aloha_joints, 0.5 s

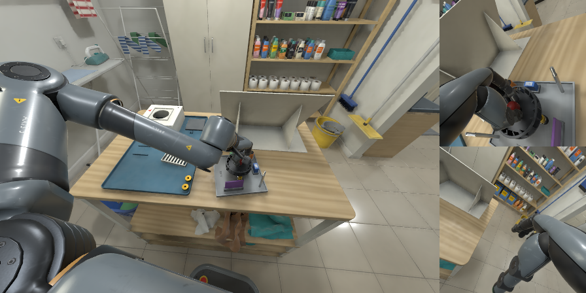R joints 7 81 52 104 -94 112 -172, 379 -418 372, 1 0 -100, 100 1 1, 96, tips 17 -13 122, 29 106 123, 6 107 125, -18 107 121. L joints 94 68 -101 137 46 -52 80, 483 34 85, -1 0 -100, -90 45 1, 15, tips 17 -30 123, 25 -60 124, 6 -63 124, -13 -41 59. Torso joints 595. Base. Head 15 45. Camera 128 21 512, 68 18 -71, 25 -97 0
[1.637, 1.195, -1.771, 2.386, 0.811, -0.905, 1.404, 0.16, 0.017, -0.030, 0.123, 0.025, -0.060, 0.124, 0.006, -0.063, 0.124, -0.013, -0.041, 0.059, 0.114, 1.410, 0.905, 1.808, -1.644, 1.946, -3.006, 1.00, 0.017, -0.013, 0.122, 0.029, 0.106, 0.123, 0.006, 0.107, 0.125, -0.018, 0.107, 0.121, 0.595, 0.000, 0.000, 0.000, 0.254, 0.789]

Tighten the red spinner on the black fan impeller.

[1.796, 1.231, -1.855, 2.253, 1.596, -0.473, 0.162, 0.01, 0.018, -0.041, 0.120, 0.025, -0.056, 0.123, 0.006, -0.055, 0.121, -0.013, -0.042, 0.056, 0.117, 1.417, 0.900, 1.802, -1.642, 1.944, -3.006, 1.00, 0.017, -0.013, 0.122, 0.029, 0.106, 0.124, 0.006, 0.107, 0.125, -0.018, 0.107, 0.121, 0.594, 0.000, 0.000, 0.000, 0.255, 0.790]
